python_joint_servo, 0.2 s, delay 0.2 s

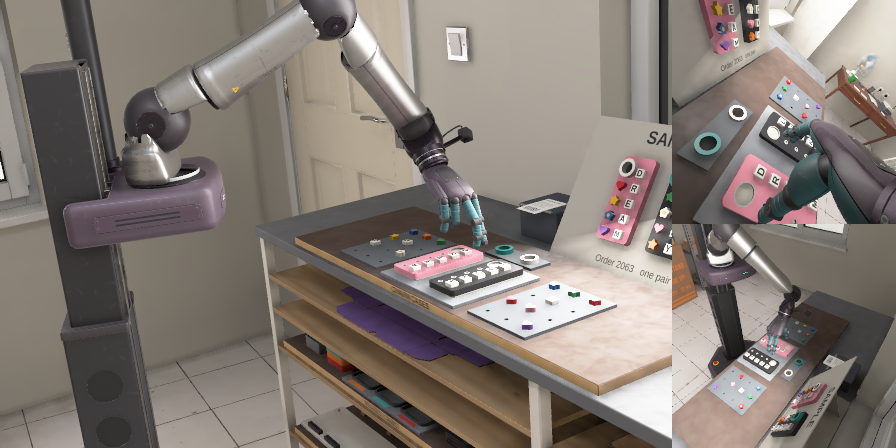R joints 10 64 36 87 97 -68 -44, 600 22 91, 0 0 -100, 33 -94 0, 96, tips 15 -12 123, 24 106 124, 6 106 126, -10 40 66, -22 39 60. Torso joints 832. Base. Camera 145 -1604 639, 12 95 -29, 98 -16 -10
arm.servo_j([0.172, 1.109, 0.625, 1.513, 1.694, -1.189, -0.768])
arm.gripper.move(0.096)
arm.move_thumb(0.015, -0.012, 0.123)
arm.move_index(0.024, 0.106, 0.124)
arm.move_middle(0.006, 0.106, 0.126)
arm.move_ring(-0.010, 0.040, 0.066)
arm.move_little(-0.022, 0.039, 0.060)
torso.move(0.832)
base.move(0.000, 0.000, 0.000)

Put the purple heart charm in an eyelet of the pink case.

arm.servo_j([0.240, 1.081, 0.604, 1.575, 1.623, -1.100, -0.823])
arm.gripper.move(0.069)
arm.move_thumb(0.015, 0.006, 0.125)
arm.move_index(0.023, 0.091, 0.125)
arm.move_middle(0.006, 0.086, 0.125)
arm.move_ring(-0.010, 0.041, 0.066)
arm.move_little(-0.021, 0.039, 0.060)
